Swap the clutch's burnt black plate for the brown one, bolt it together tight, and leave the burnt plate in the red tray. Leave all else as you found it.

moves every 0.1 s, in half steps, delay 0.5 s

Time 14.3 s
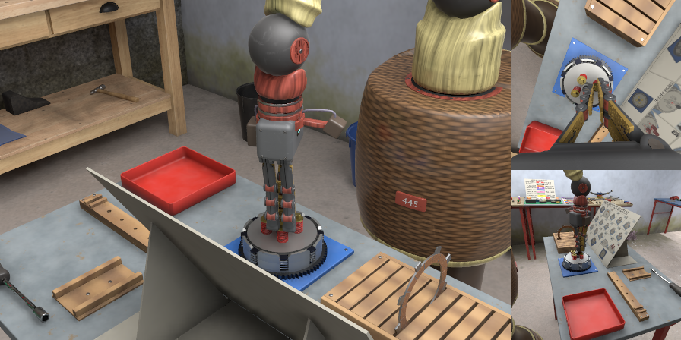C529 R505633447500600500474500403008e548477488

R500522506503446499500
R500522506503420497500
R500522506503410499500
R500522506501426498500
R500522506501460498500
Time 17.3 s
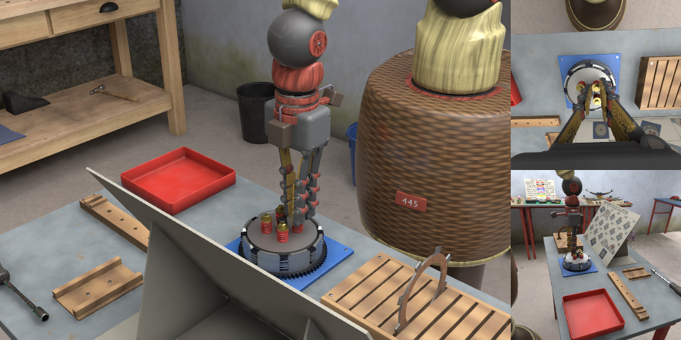C529 R511633453499600500571500430016e552475491

hold
R501498503
hold
hold
R501504503
R499516502499500504500
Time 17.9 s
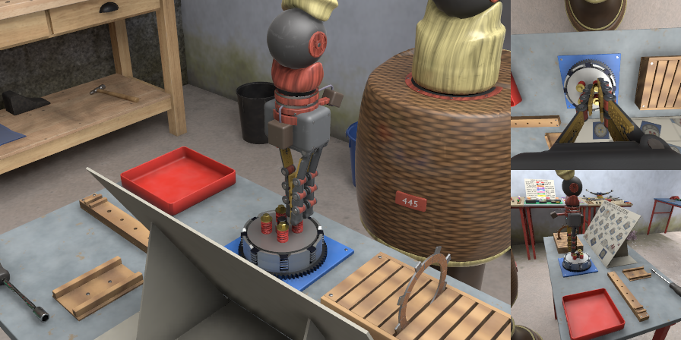C529 R511633453500600500571500430007e552475491

R499522504499482504500
R497522503501448503500
R497522503502422501500
R497522503504412501500
R497522503502428501500
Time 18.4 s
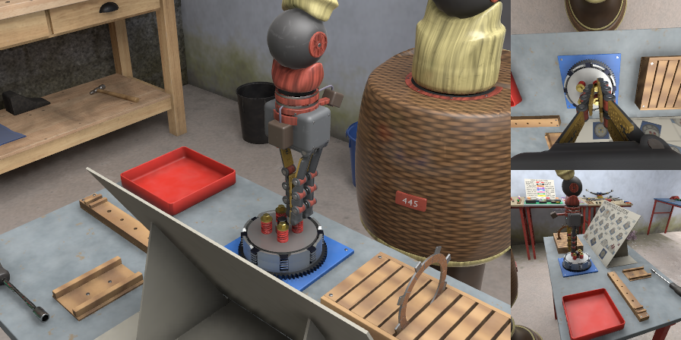C529 R511633453499600500571501430006e552475491

R497522503502462501500
hold
hold
R499510504501498498510
R499498504499498496500
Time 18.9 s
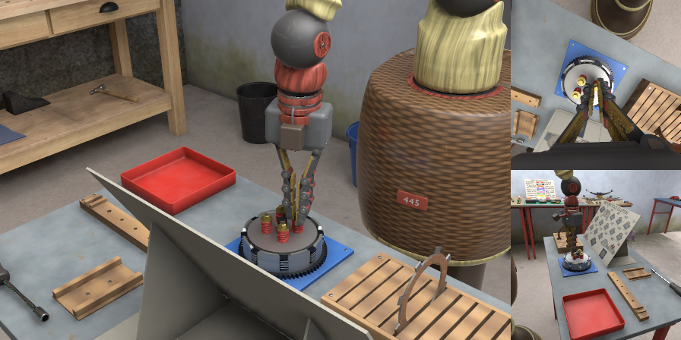C529 R511633453498600500597502475006e552475490

R499496504
R501496504
R501488503
R501482504500506500500
R492482510500538500500
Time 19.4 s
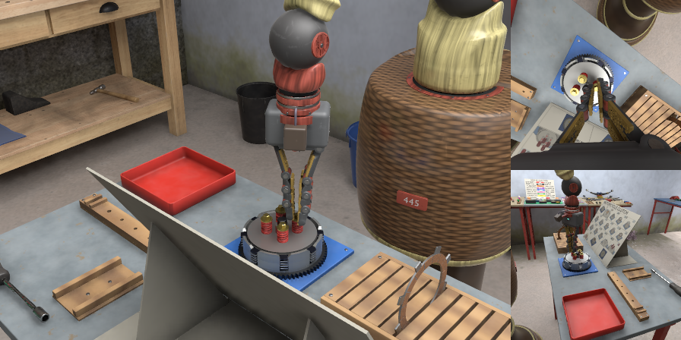C529 R511633453499600500599501484006e552475490

R485492520500576500500
R477498526500596500500
R474498529502600501500
R480496523502600501500
R489498515500594500500
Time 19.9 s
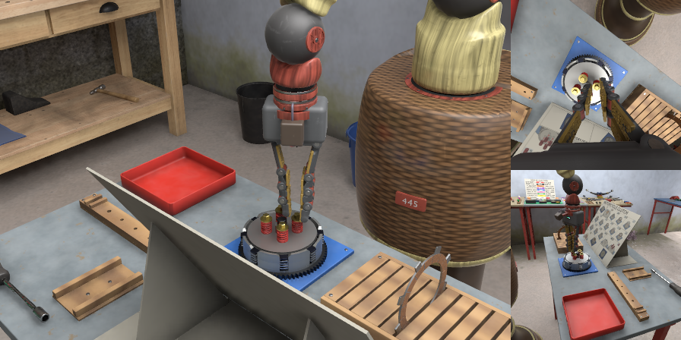C529 R511631453500600500598500480016e552474492

R498506508500560500500
R501514504500524500500
R502512501
hold
hold
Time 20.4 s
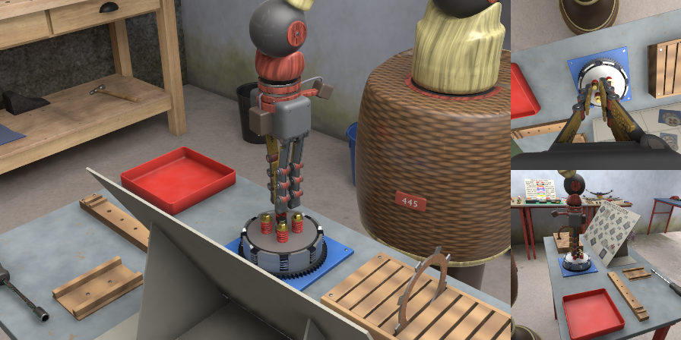C529 R505631459500600500549500413016e550474495

R499500502499498502484
hold
hold
hold
hold
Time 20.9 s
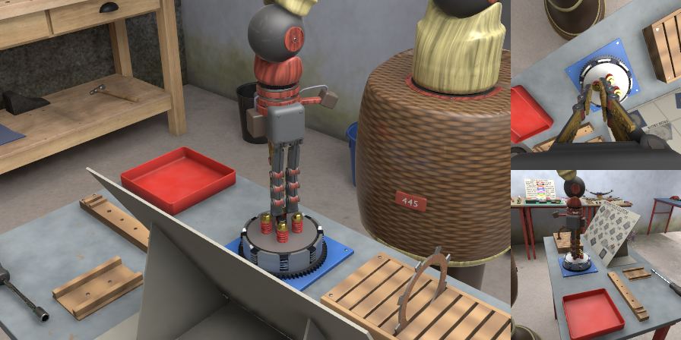C529 R505633460500600500532500405016e548475494

hold
R501498503
hold
hold
hold
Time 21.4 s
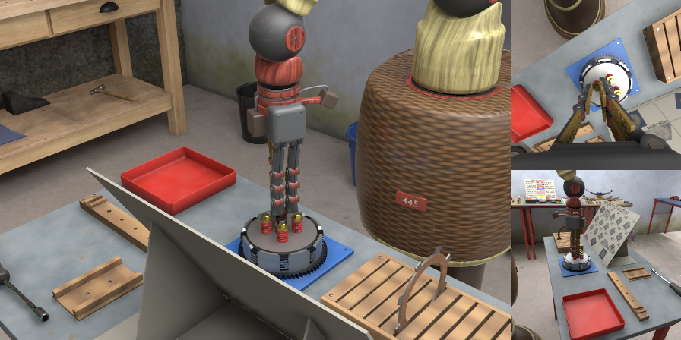C529 R505633460500600499533499405013e549475494

R501500503
R501510503498500499500
R502520501496494499500
R500518500498458499500
R500514500500418500500e485508487
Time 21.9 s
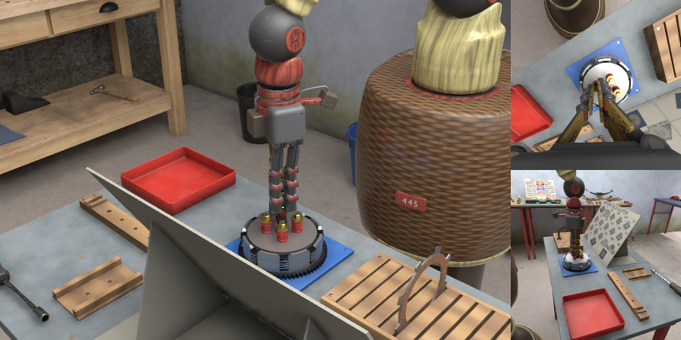C529 R505633460500600499533500406007e549475494

R500508500502398501500
R500504500501394503500
R502500501501394503500
R502498501502392501500
R501496503500392500500
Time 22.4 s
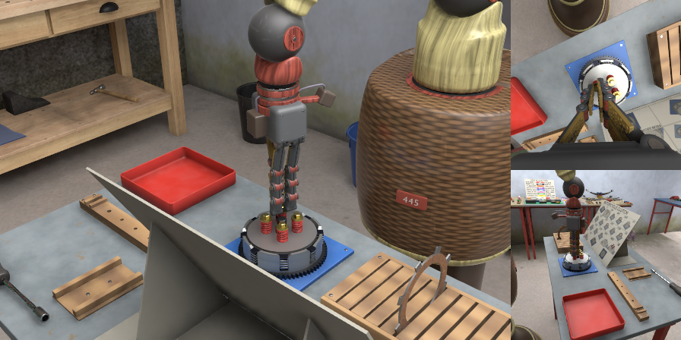C529 R505633460500600498549498413006e548475494

R501498503500394500500
R501496503500396500500
R502496501500396500500
R502496501500396500500
R501496503500402500500
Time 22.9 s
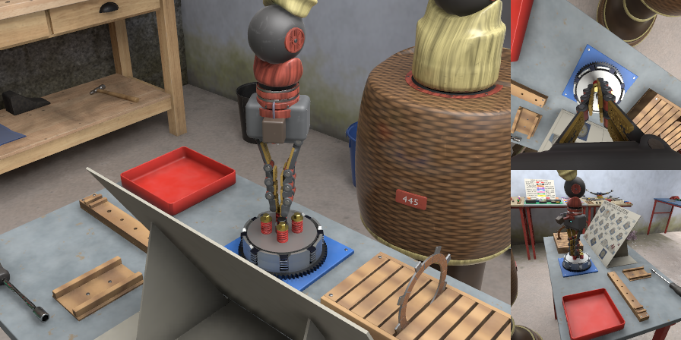C529 R504633459500600500599500489006e548475493

R501496503500436500500
hold
R501496503500496500500
hold
hold
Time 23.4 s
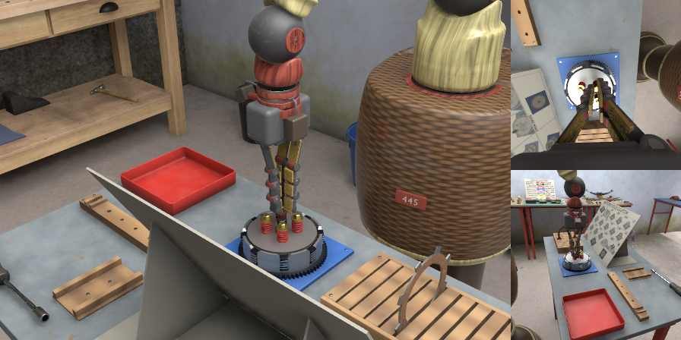C529 R505633459500600500568500573006e548475494

R501496503500500500510
hold
hold
hold
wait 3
R502490501
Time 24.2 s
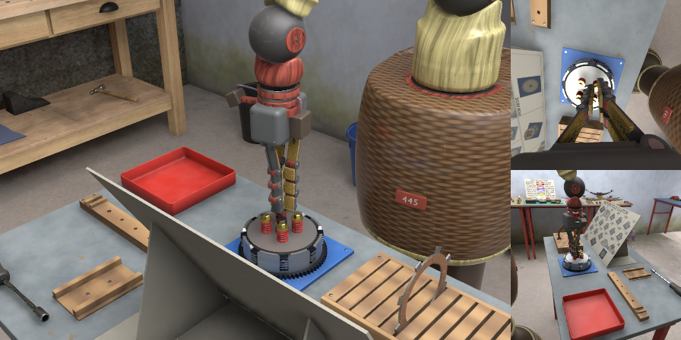C529 R505633459500600500553501585006e548475494

R502482501500508500500
R509484492500544500500
R520492485500582500500
R526498479500604500500
R529498476500608500500
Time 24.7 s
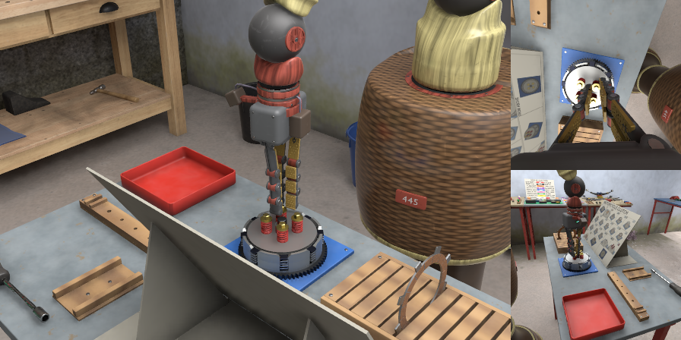C529 R505633459500600500553500585016e548475494

R523496480500608500500
R514498490500602500500
R505506497500566500500
R502514501
R501512503500504500500
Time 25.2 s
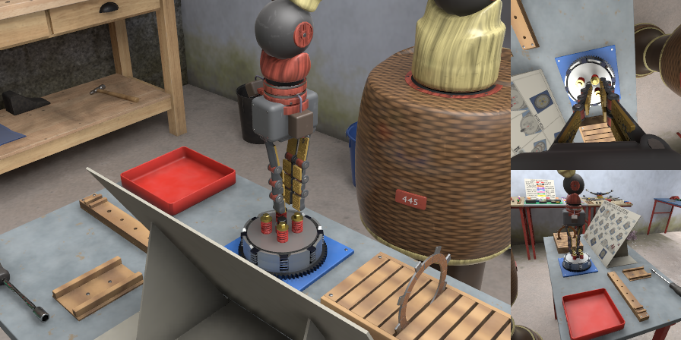C529 R508631456500600500586500550016e551473493

hold
hold
R499500502498500499484
hold
hold
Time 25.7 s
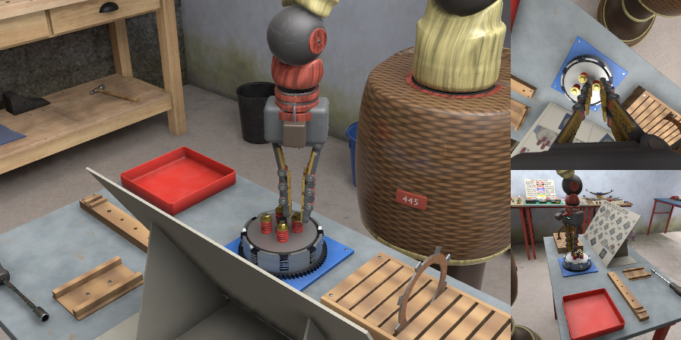C529 R511633453500600500599500485016e552474491

hold
hold
R501498503
hold
hold
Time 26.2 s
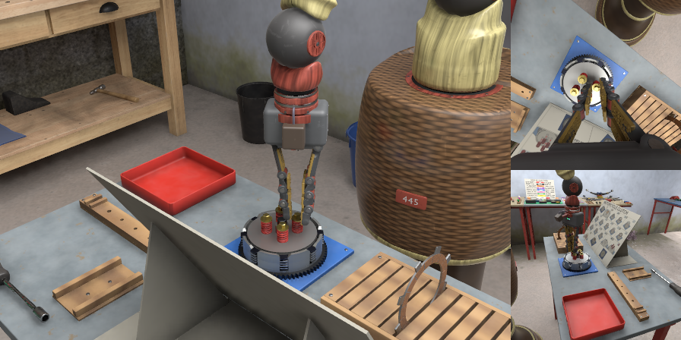C529 R511633453500600500599500484016e551474491

R501500503
R501510503501498503500
R499520502501492504500
R497522503501462503500
R497522503502428501500
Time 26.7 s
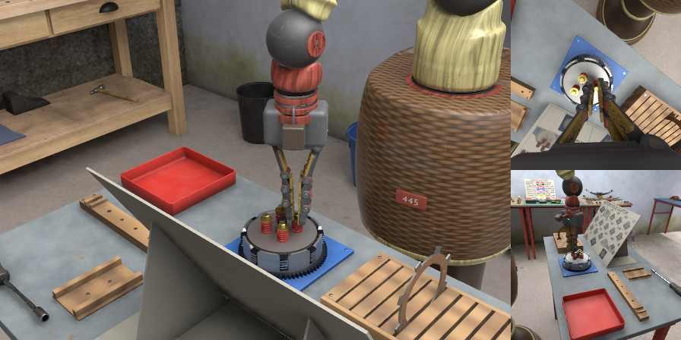C529 R511633453500600499599500484007e551475491

R497522501502408501500
R497522501502404501500
R497522503502404501500
R499522504502404501500
R499522504502404501500
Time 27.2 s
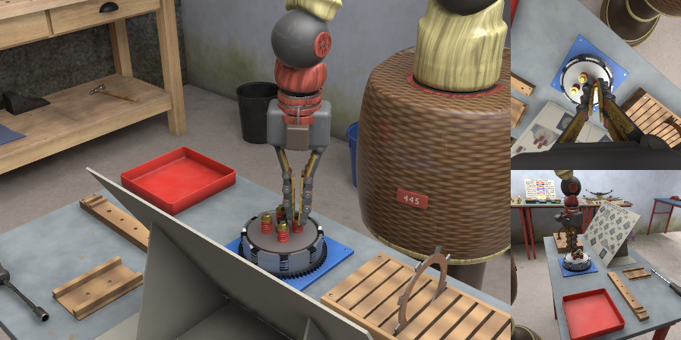C529 R511633453498600500600502494006e551475490

R499522504502410501500
R499522504502442501500
R499522504499476502500
hold
hold
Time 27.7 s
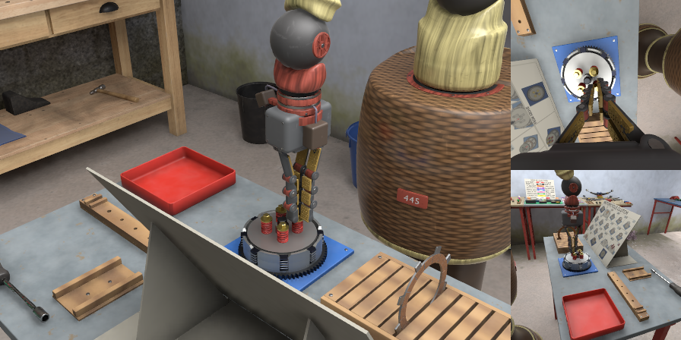C529 R511633453498600500573502569006e551475490

R499510504501498498510
R499498504499498496500
R499496504499500496500
R501496504
R501488503
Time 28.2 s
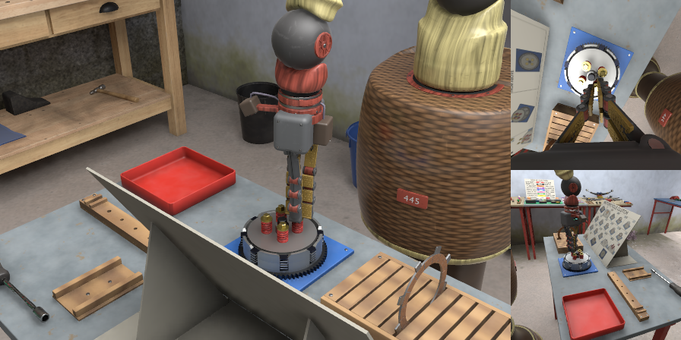C529 R511633453498600500538501593006e551475490

R501482503499506502500
R495482496499544502500
R488492492500584500500
R480498483500606500500
R477498480500610500500
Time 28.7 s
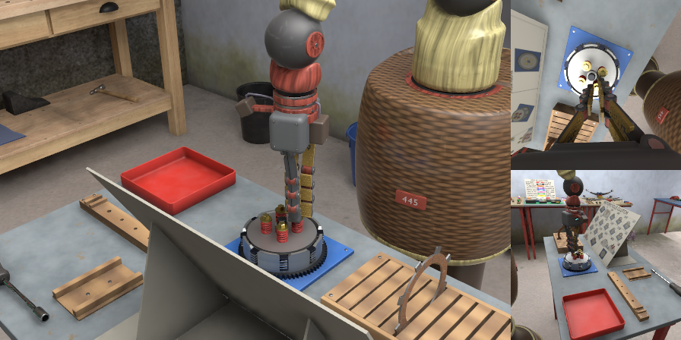C529 R511633453501600500538500593013e551474490

R480496483500610500500
R485496487500610500500
R490498492500610500500
R495498496500610500500
R498498499500610500500
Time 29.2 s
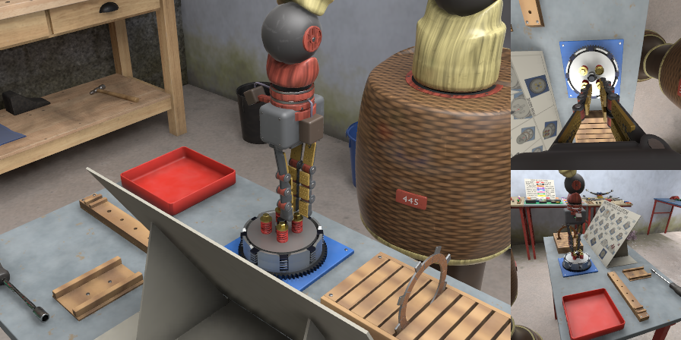C529 R509631451500600500577500564016e551474490

R500496500500610500500
R501496503500610500500
R501498503500604500500
R501508503500566500500
R501516503500526500500
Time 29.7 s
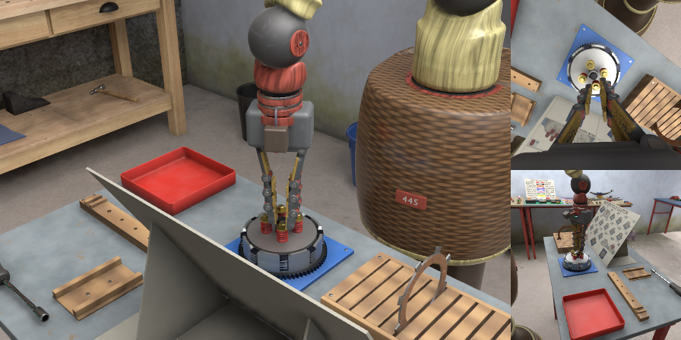C529 R505631447500600500596500471016e549475488

hold
R501502503
hold
hold
R501500503500500500484
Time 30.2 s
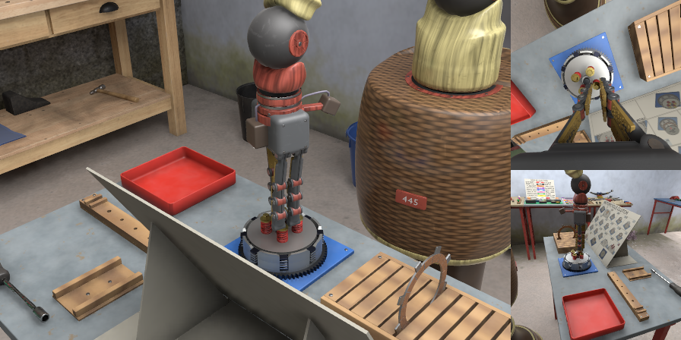C529 R505631447500600500539500408016e549476488

hold
hold
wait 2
R501498503
hold
hold
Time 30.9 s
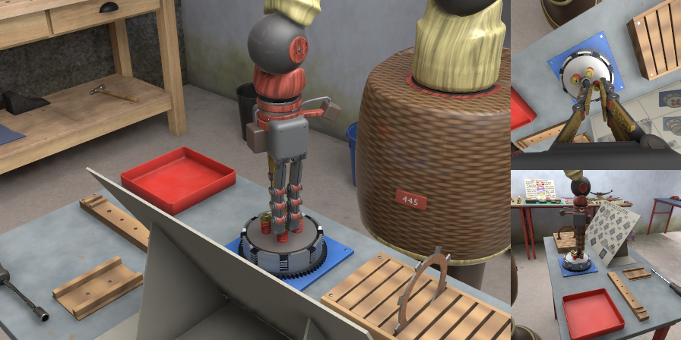C529 R505633447500600499537499407016e548477487

R501504503502500501500
R501516504504500499500
R501522504504484499500
R500522506504456499500
R500522506503434499500
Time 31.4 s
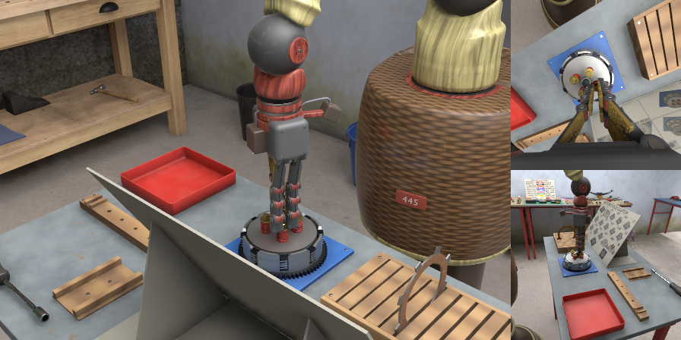C529 R505633447500600500537500407007e548477487

R500522506501426498500
R500522506501440498500
R502522507501468498500
hold
hold
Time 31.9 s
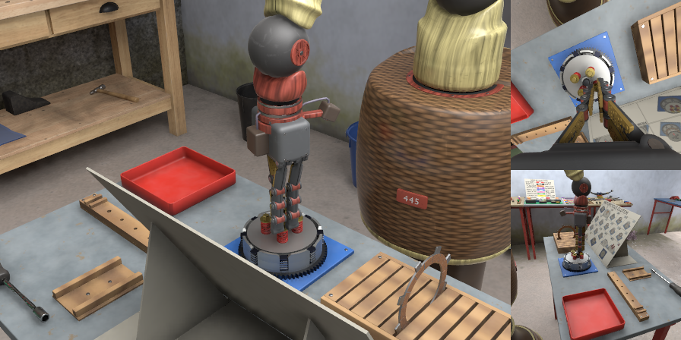C529 R505633447500600502549502413006e547478486

R502508507498498499510
R503498505496498501500
R503496505
R501494504
R501488504
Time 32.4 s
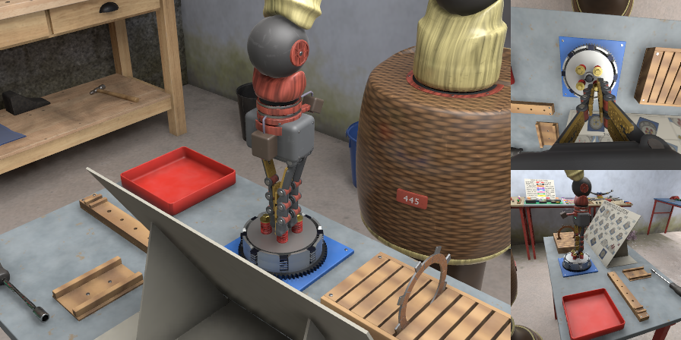C529 R505633447500600502578501438006e547478486

R501482504500508500500
R496482507500546500500
R489490513500586500500
R483496520500608500500
R480498523500612500500
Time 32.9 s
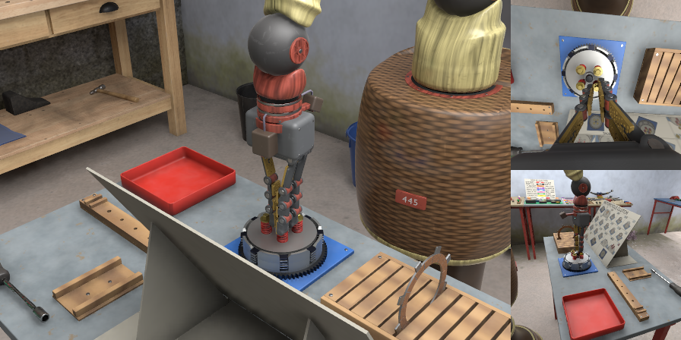C529 R505633447500600500579500438013e548477487

R482498523500614500500
R486498518500614500500
R489498513500614500500
R496498507502614501500
R501498504502614501500
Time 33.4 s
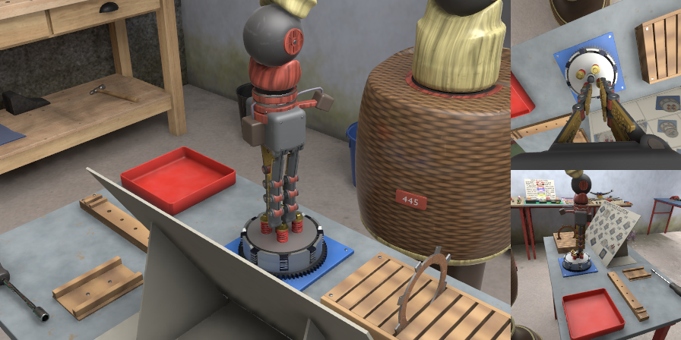C529 R502631449500600500539500408016e548475489

R502496501502614501500
R502496501499614502500
R502498501499606502500
R502508501500568500500
R502514501
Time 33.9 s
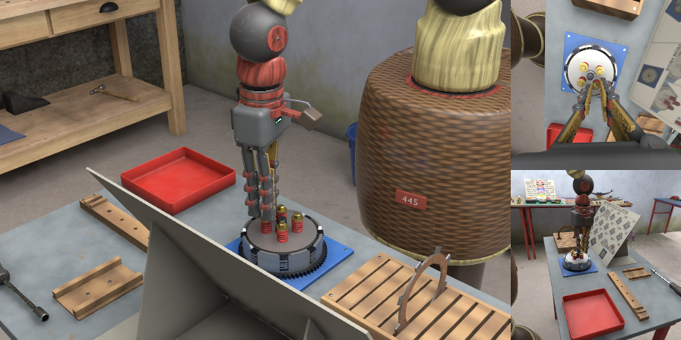C529 R499631453500600500441500419016e546476491

R502512501500504500500
hold
hold
R501498503500500500484
hold
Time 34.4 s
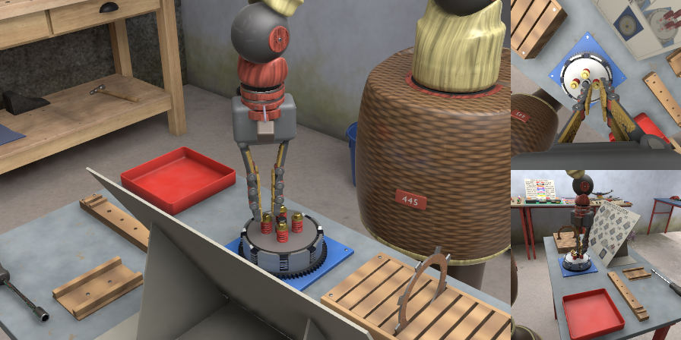C529 R499631453500600500400500496016e546476491

hold
hold
hold
hold
hold
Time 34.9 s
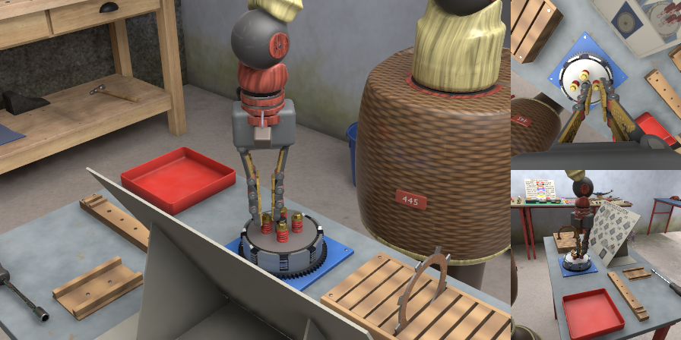C529 R499633453500600500400500498016e545477490

hold
R501500503
R501510503501498498500
R504520501499492496500
R503522503499456496500
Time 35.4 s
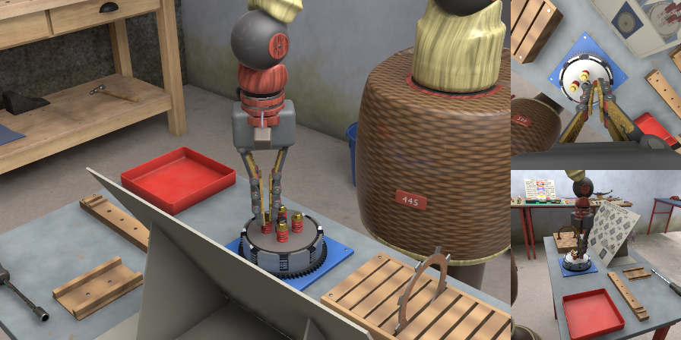C529 R499633453500600500400500498007e545477490

R505522504499416497500
R505520504498394499500
R505520504498390499500
R505520504499388497500
R503520503497388497500
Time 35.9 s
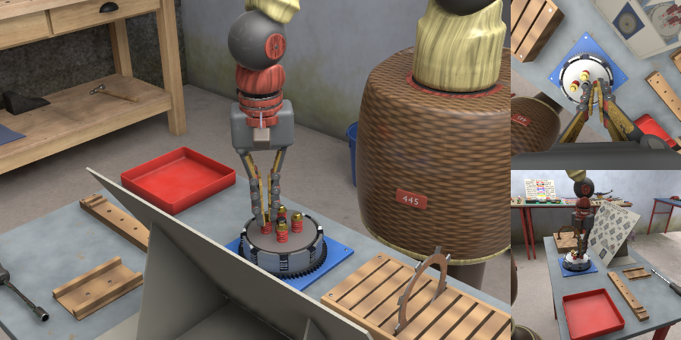C529 R499633453502600500400501493006e544478490

R505520504496390499500
R505518504498390499500
R503508503499390502500
R503498503499390504500
R503496505499390504500
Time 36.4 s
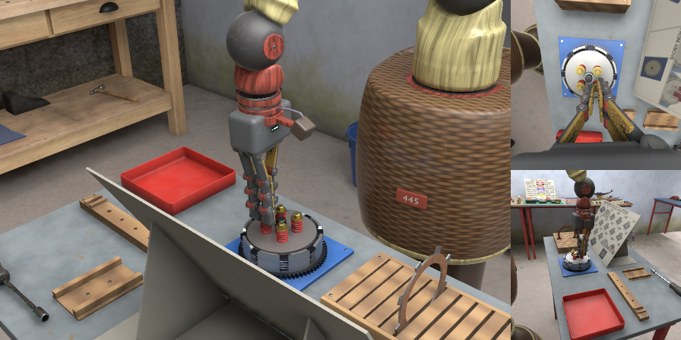C529 R498633453502600500445501417006e544478490

R501496504499396502500
R501496503500432500500
hold
R501496503
hold
